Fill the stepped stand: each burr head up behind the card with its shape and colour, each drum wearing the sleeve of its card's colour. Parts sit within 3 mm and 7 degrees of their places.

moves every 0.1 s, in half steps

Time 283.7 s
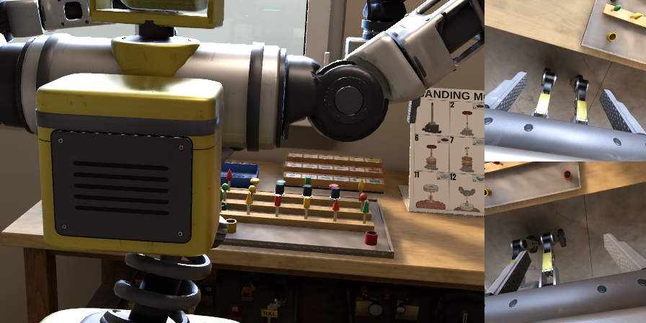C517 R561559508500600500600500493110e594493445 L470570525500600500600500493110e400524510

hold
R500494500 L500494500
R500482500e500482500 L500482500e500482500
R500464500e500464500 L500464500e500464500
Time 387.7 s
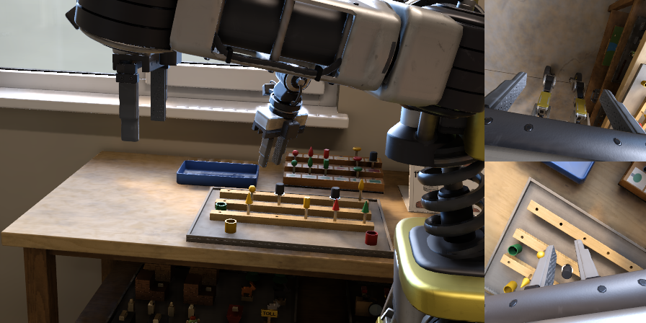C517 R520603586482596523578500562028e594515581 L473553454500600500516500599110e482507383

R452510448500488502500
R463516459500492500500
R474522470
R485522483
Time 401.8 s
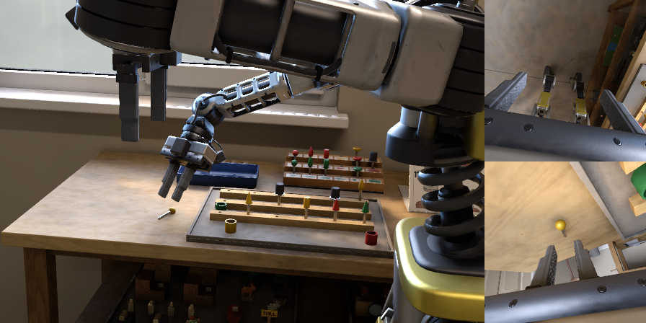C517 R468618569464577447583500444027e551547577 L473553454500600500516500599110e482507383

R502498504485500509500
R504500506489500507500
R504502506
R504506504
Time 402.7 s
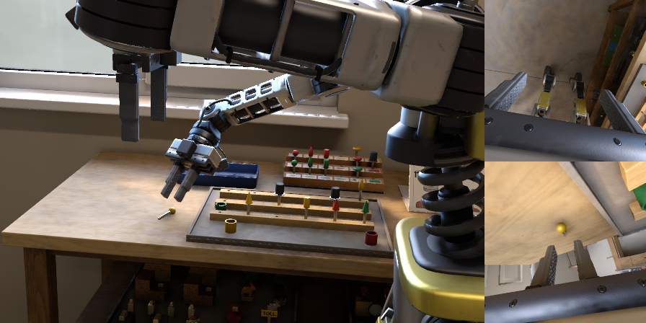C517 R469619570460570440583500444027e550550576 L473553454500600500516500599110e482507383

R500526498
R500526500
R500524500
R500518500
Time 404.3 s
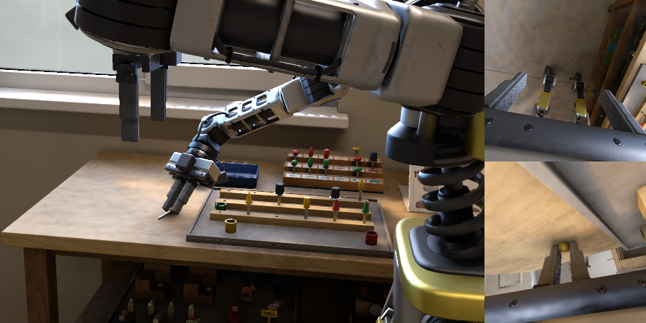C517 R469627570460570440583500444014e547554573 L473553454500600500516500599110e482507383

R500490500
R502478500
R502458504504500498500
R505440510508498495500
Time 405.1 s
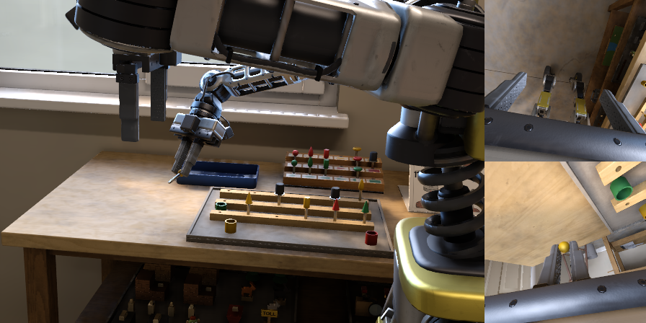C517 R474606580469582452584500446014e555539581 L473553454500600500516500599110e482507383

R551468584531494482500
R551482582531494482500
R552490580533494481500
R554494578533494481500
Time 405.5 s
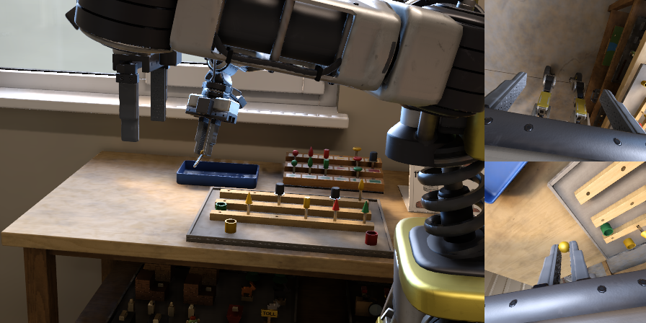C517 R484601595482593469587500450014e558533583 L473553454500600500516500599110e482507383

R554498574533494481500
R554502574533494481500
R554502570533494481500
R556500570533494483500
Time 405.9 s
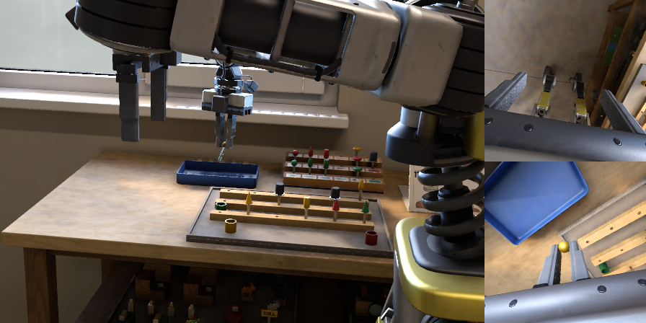C517 R498601614498600496589500455014e561531584 L473553454500600500516500599110e482507383

R560500570533494485500
R562500569533494483500
R564500569535494483500
R568498569535494485500
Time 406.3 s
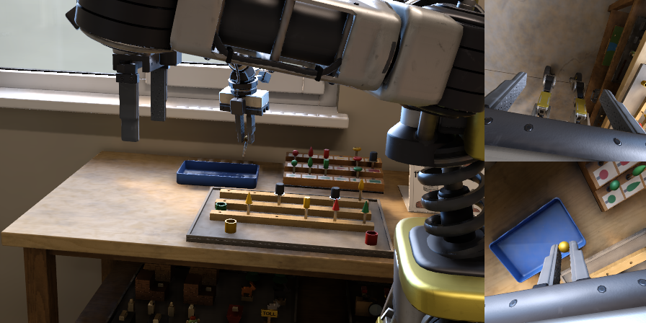C517 R511601629510597521591500459014e567528585 L473553454500600500516500599110e482507383

R574496570533494485500
R578496572533494485500
R578496570531494488500
R575498562527496490500
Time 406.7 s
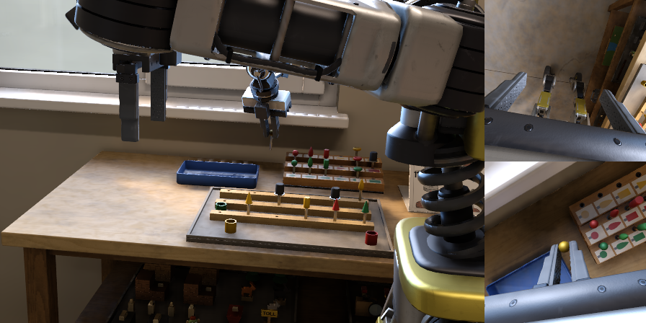C517 R526600643517589543593500463014e575525585 L473553454500600500516500599110e482507383

R568500553521498492500
R560504544516498495500
R545510533510498497500
R532516522506498498500
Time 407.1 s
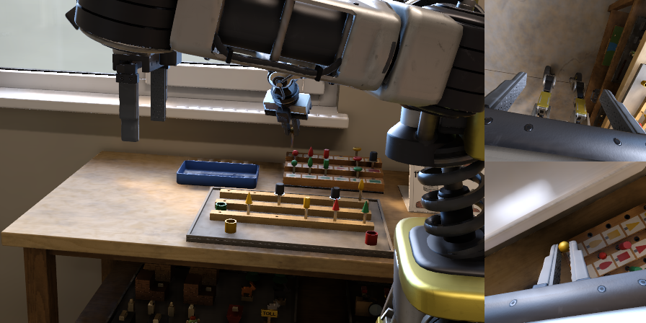C517 R541601655521580556594501465014e579523585 L473553454500600500516500599110e482507383

R519516511
R506514504
hold
hold
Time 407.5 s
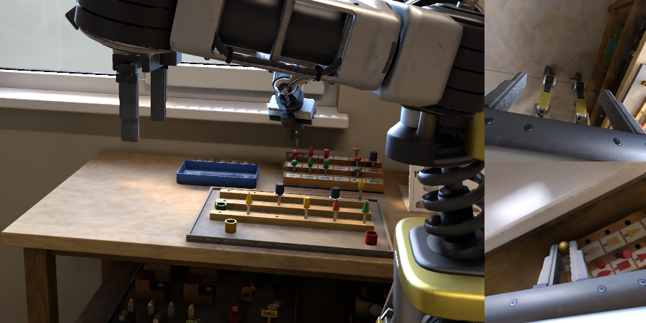C517 R543604656521579557594500465014e579523585 L473553454500600500516500599110e482507383

hold
R500502500
R498504500
R498506502
R498508500
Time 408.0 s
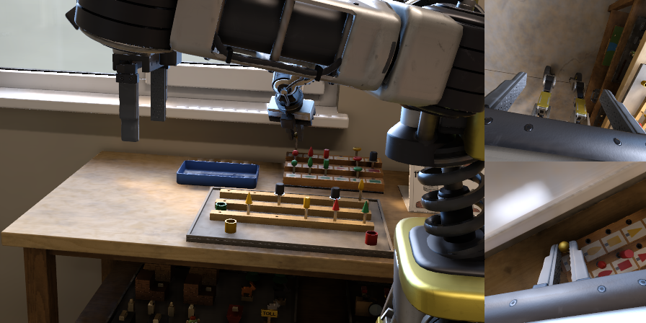C517 R543605657521579557594500465014e578524585 L473553454500600500516500599110e482507383

R500512500
R500512500
R500512500
R500510500
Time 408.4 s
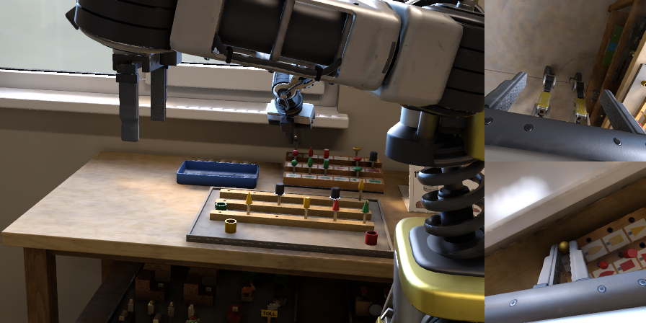C517 R543607656521579557594500465014e577525585 L473553454500600500516500599110e482507383

R500510500
R500512500
R500512500
R500508500
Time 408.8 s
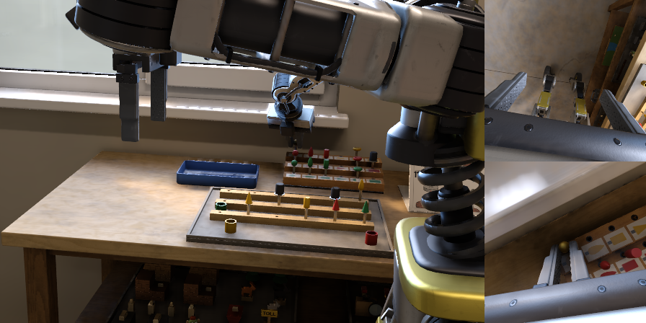C517 R543610656521579557594500465014e576526585 L473553454500600500516500599110e482507383

hold
hold
R500500500500500500510
R500500500500500500508
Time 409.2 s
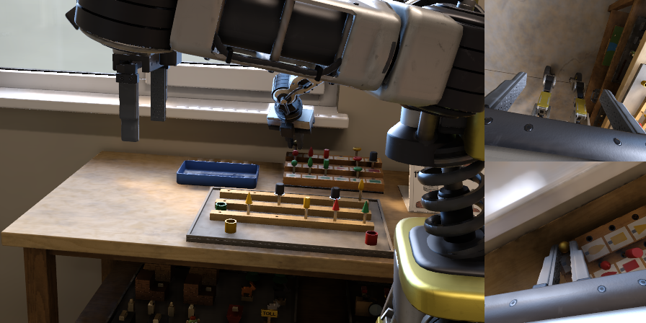C517 R543610656521579557594500465025e576527585 L473553454500600500516500599110e482507383

hold
hold
R500498500
R500490500
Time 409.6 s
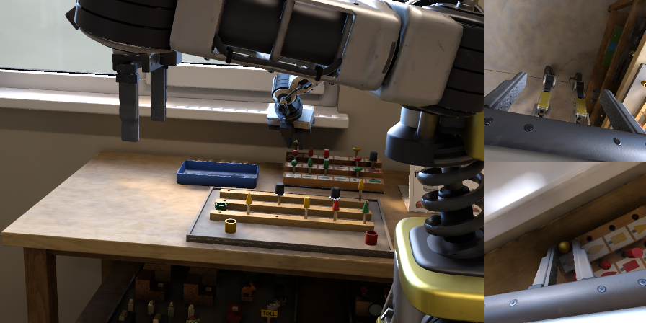C517 R543610656521579557594500465022e576526585 L473553454500600500516500599110e482507383

R500478498
R504464494498500500500
R509458481496498500500
R519468460496496502500
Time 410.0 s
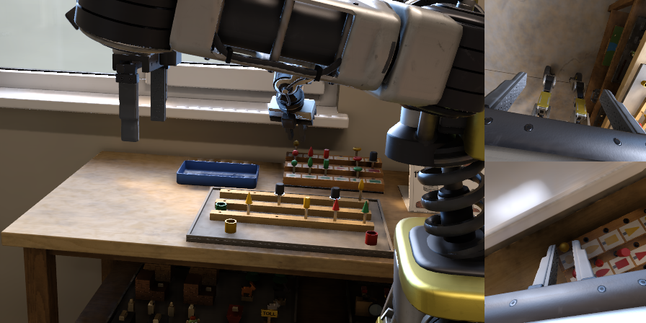C517 R544603655521580556594500466022e580522585 L473553454500600500516500599110e482507383

R529484440494494502500e559458489
R538494423488490503500e565456483
R541500411484488505500e563454479
R545502404484488503500e562450473
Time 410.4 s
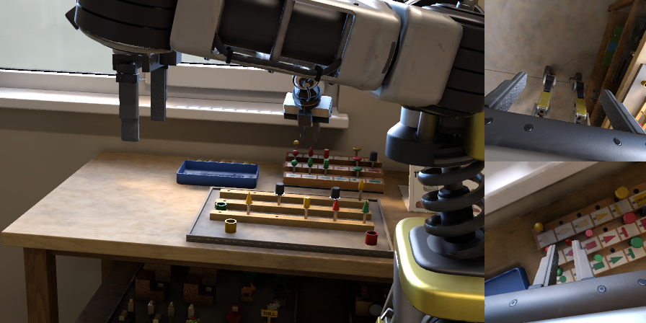C517 R551601639514585551596500472022e594512581 L473553454500600500516500599110e482507383

R545504402482486503500e554454472
R545504402482484503500e554456468
R545504402482484503500
R545502404482486503500
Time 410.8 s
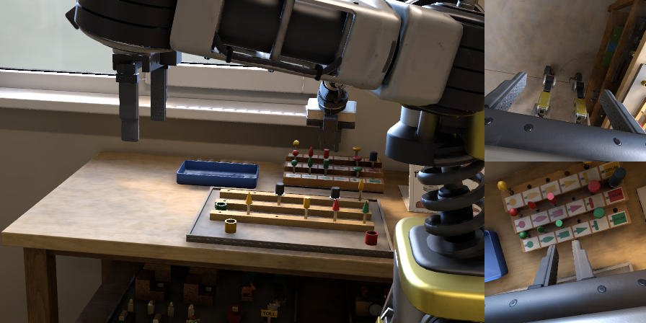C517 R561601617507591542599500484022e605502574 L473553454500600500516500599110e482507383

R545502406482486501500
R541502413484488501500
R536504423488490501500e528478470
R531506435492494501500e524486474
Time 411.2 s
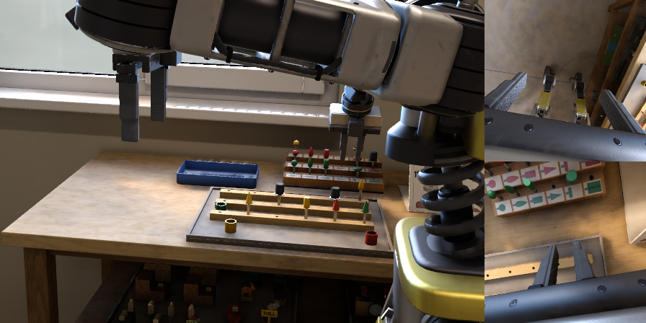C517 R570602598502595532600500493022e613494566 L473553454500600500516500599110e482507383

R526510446494496500500e521492480
R521516460
R512518473498498500500
R505516488
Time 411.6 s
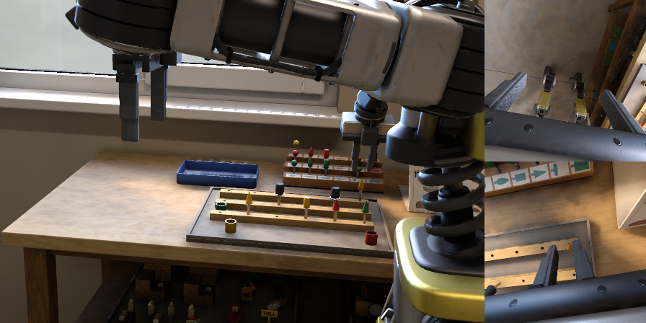C517 R574605589501595530600501495022e616494564 L473553454500600500516500599110e482507383

R502512496
hold
hold
R500514502
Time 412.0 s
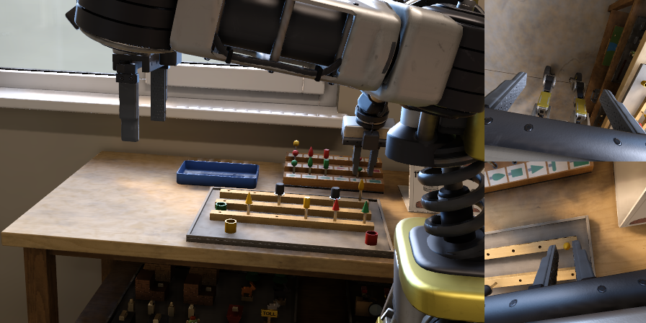C517 R574606588501596529600501495022e616495564 L473553454500600500516500599110e482507383

R500530502
R500538500
R502538500
R502528500
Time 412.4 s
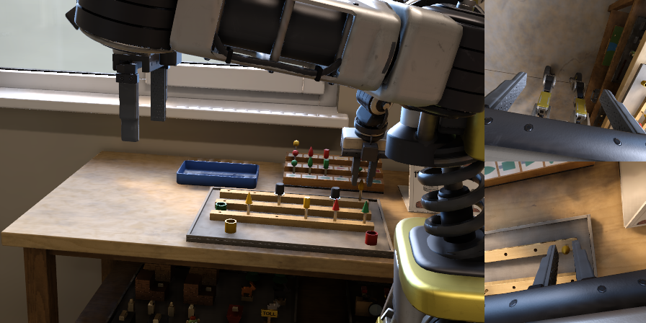C517 R575614588501596529600501495022e614501568 L473553454500600500516500599110e482507383

R500516500
hold
R500502500
R500500500500500498485
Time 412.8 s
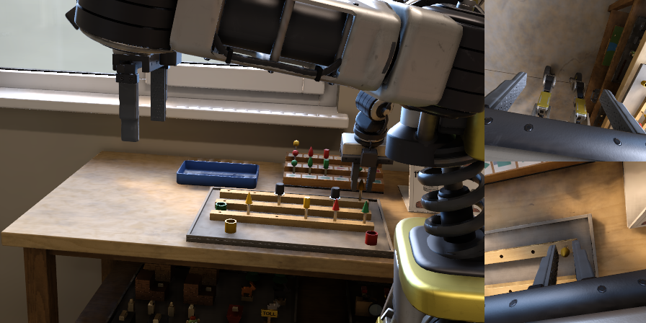C517 R575616588501596529600501495022e613503569 L473553454500600500516500599110e482507383

R500500500
hold
hold
R500500500500500500495
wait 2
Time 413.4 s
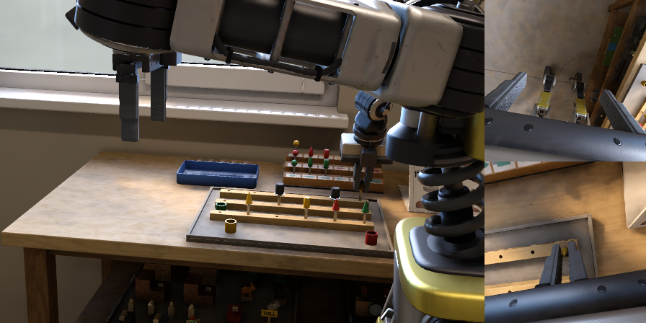C517 R575616588502596529600500495011e613503570 L473553454500600500516500599110e482507383

R500490500
R500478500
R500460500
R498444506
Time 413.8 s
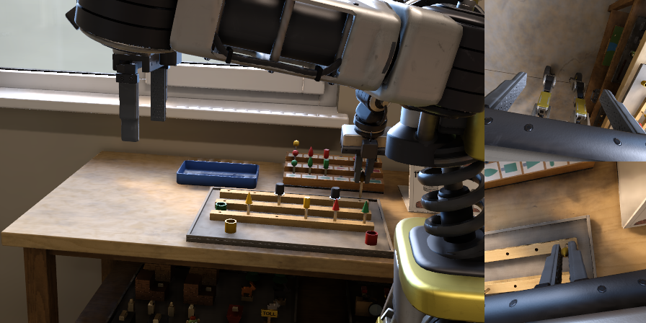C517 R575609588502596529600500495011e614499567 L473553454500600500516500599110e482507383

R494436525e508452473
R485436545
R478450572
R471466591
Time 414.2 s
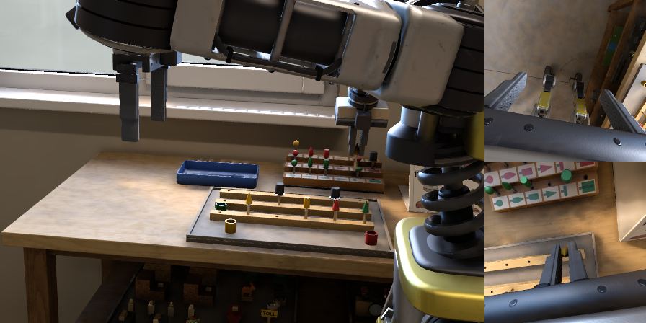C517 R571597601502596529600499495011e613489564 L473553454500600500516500599110e482507383

R468482599e472512526
R468492601500498500500e474530532
R468498603
R468500603
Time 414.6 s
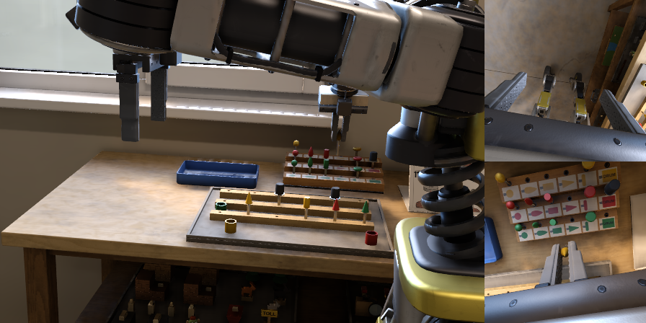C517 R564596623502596529600499496011e606495571 L473553454500600500516500599110e482507383

R468500603
R468500601
R469502595502498500500
R475506586
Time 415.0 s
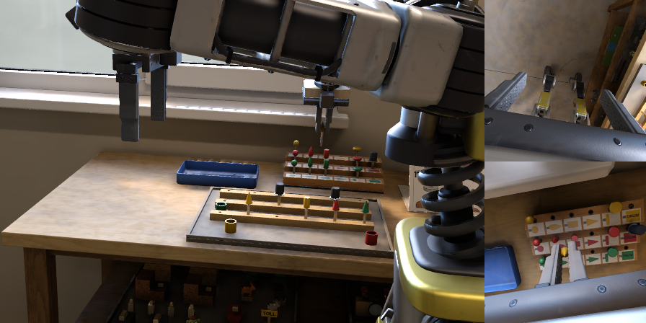C517 R557596642501596529600500497011e597506579 L473553454500600500516500599110e482507383

R480514574
R483520562
R487526543
R494528525
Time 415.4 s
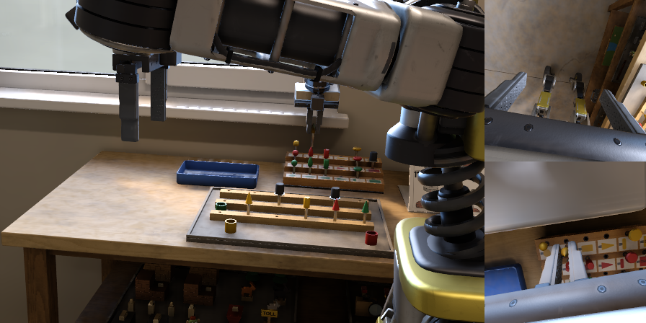C517 R553601656501596529600500497011e586516583 L473553454500600500516500599110e482507383

R499524512
R500516504
hold
R500502500
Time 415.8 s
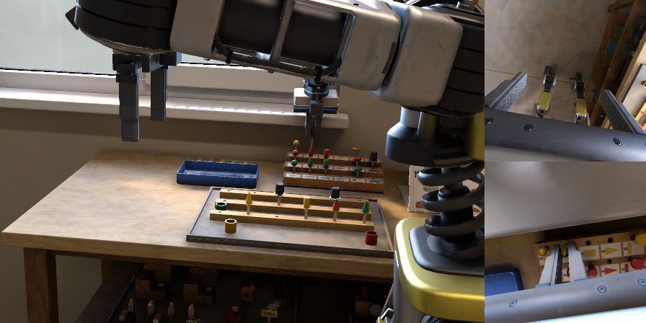C517 R553604657501596529600499497011e584519584 L473553454500600500516500599110e482507383

hold
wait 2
R500502498
R500506498
R500508500
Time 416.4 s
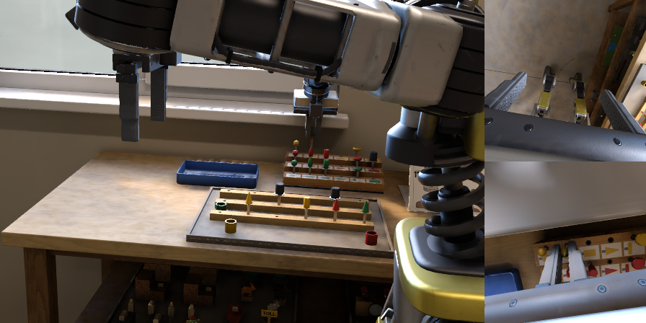C517 R553605656501596529600499497011e584519584 L473553454500600500516500599110e482507383

R500510500
R500512500
R500510500
R500510500
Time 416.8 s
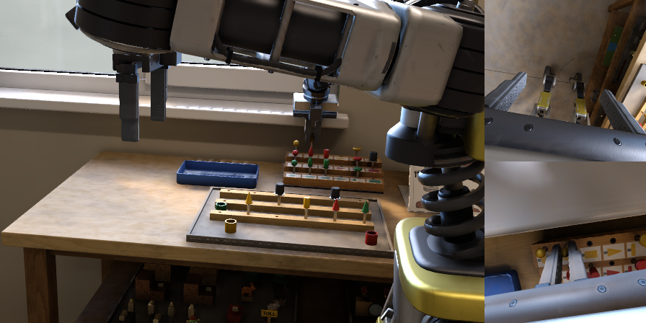C517 R553607657501596529600500497011e583520584 L473553454500600500516500599110e482507383

R502512500
R502512500
R500510500
R500510500
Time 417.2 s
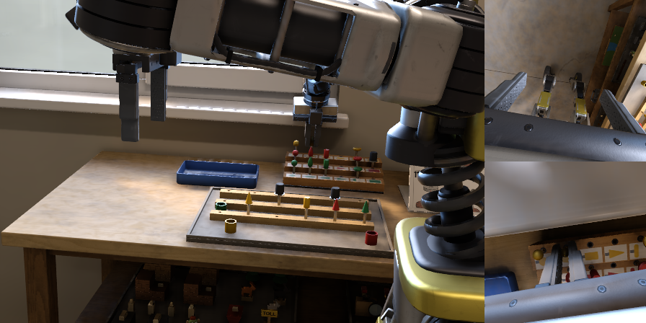C517 R553609656501596529600500497011e581521584 L473553454500600500516500599110e482507383

hold
hold
R500500500500500500510
R500500500500500500508
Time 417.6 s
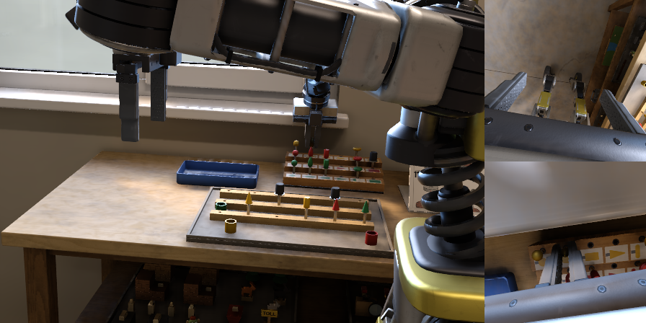C517 R553610657501596529600500497021e581522584 L473553454500600500516500599110e482507383

hold
hold
hold
R500494500
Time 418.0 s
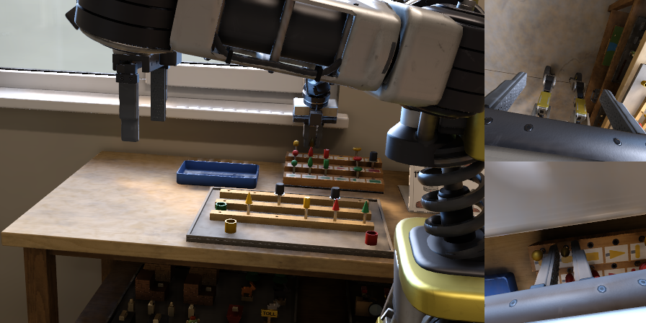C517 R553610656501596529600499497019e581522584 L473553454500600500516500599110e482507383

R500484500
R500470500
R498456498
R493464485500498500500
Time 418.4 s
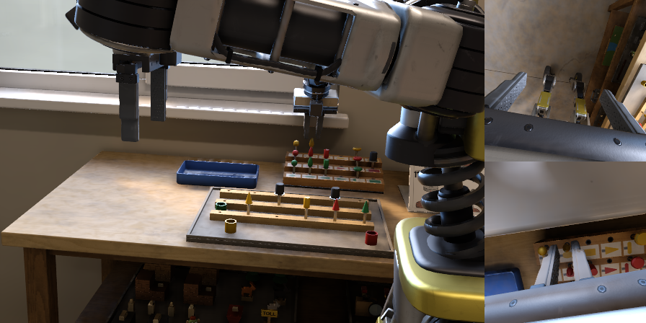C517 R553602656501595530600500497019e584519584 L473553454500600500516500599110e482507383

R483482463498494500507
R473496440498488500500
R466500422498484500500e533474489
R461500411498480500500
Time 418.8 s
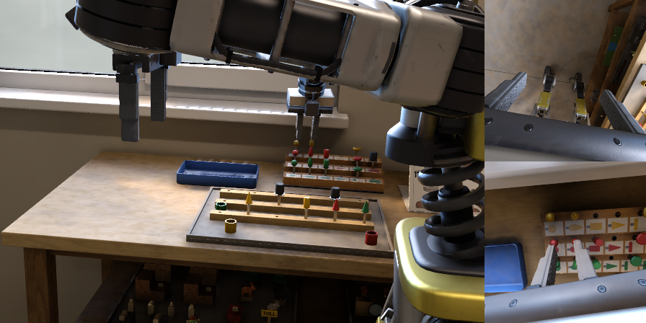C517 R548601644499596529600500505026e590513582 L473553454500600500516500599110e482507383

R459500407496474500500
R456500403496472500500
R456500401496470500500
R456500401496468498500
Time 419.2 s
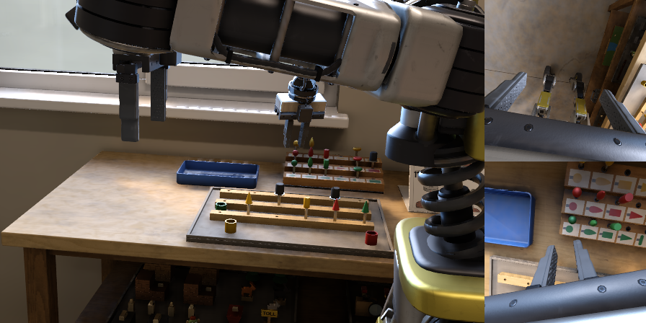C517 R537601621492596526596500529026e594508580 L473553454500600500516500599110e482507383

R456500403496468498500
R458502403494466498500e504502500
R458502403494466498500
R456500401496468498500
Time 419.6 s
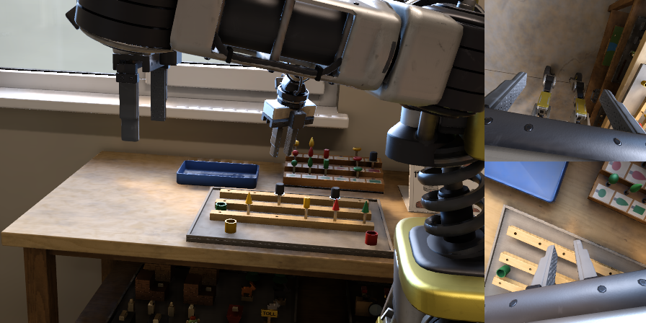C517 R528601599488597520586500552026e594508580 L473553454500600500516500599110e482507383

R456500401496468498500
R458500403496470498500
R459502405498472498500
R459502409498476500500
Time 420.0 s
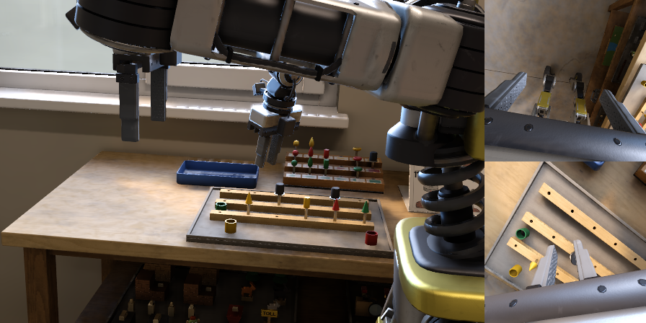C517 R518601578485598515572500569026e589512582 L473553454500600500516500599110e482507383

R463502417498480500500
R470506428498484498500
R473510438498488498500
R480516453498492500500
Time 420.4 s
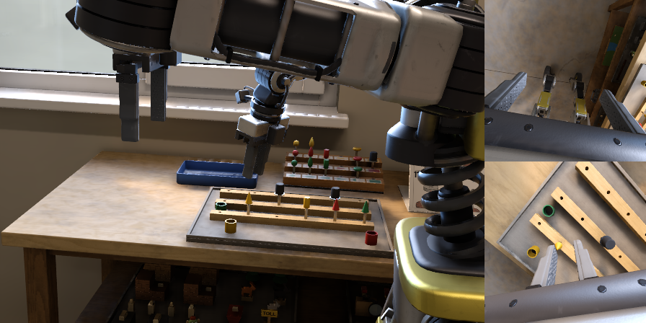C517 R512603563484598512564501577026e581520584 L473553454500600500516500599110e482507383

R486522469
R493520483
R498516494
R500510500
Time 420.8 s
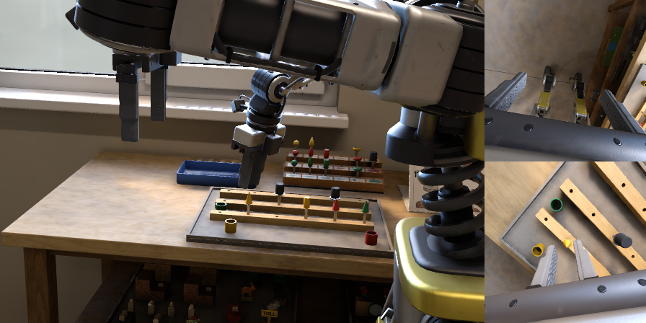C517 R510606560484598512563501577026e577524585 L473553454500600500516500599110e482507383

hold
hold
R502516500
R502532502
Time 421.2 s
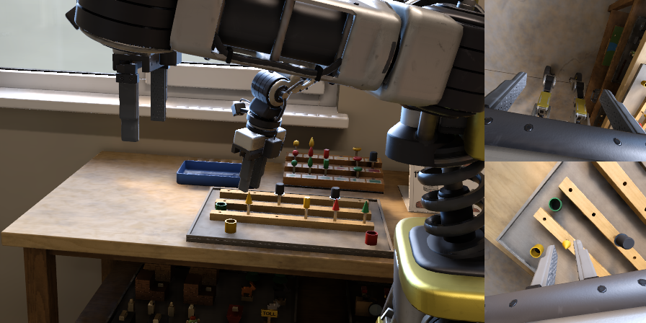C517 R511609560484598512563501577026e577525585 L473553454500600500516500599110e482507383

R500538502
R498538502
R500530500
R500518500
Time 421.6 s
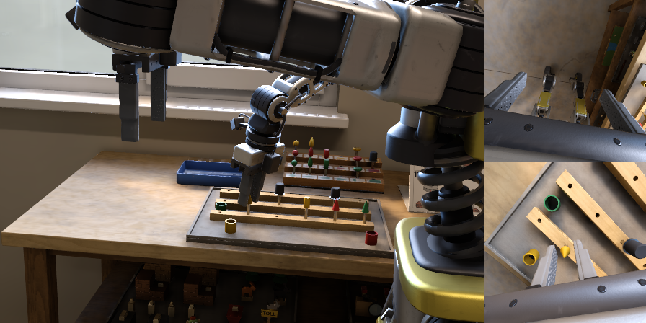C517 R510617560484598512563501577026e575528585 L473553454500600500516500599110e482507383

hold
hold
R500500500500500500482
hold
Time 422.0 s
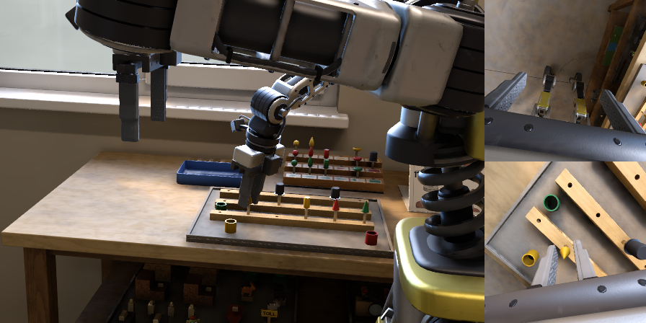C517 R511617560484598512563501577014e574528585 L473553454500600500516500599110e482507383

hold
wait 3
R500492500
R500480500
R500462500
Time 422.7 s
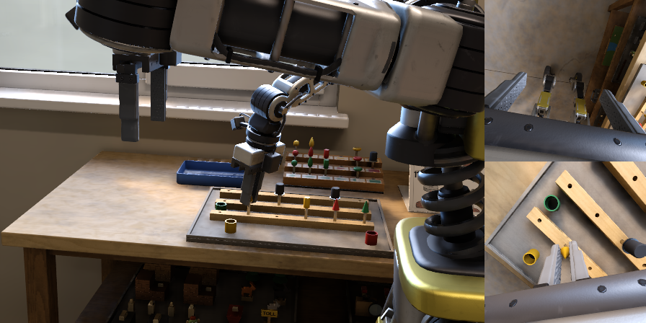C517 R511615560484598512563501577013e575527585 L473553454500600500516500599110e482507383

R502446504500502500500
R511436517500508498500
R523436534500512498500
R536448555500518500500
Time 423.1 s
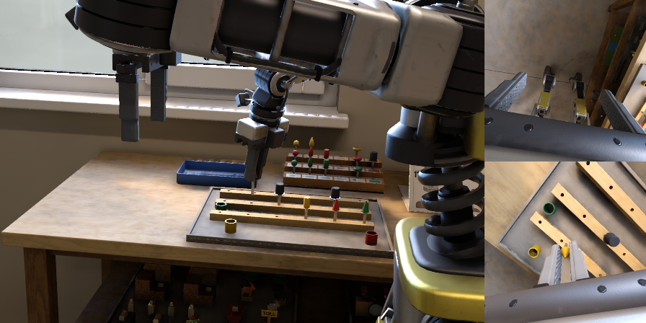C517 R513602564485598513567501574013e581519584 L473553454500600500516500599110e482507383

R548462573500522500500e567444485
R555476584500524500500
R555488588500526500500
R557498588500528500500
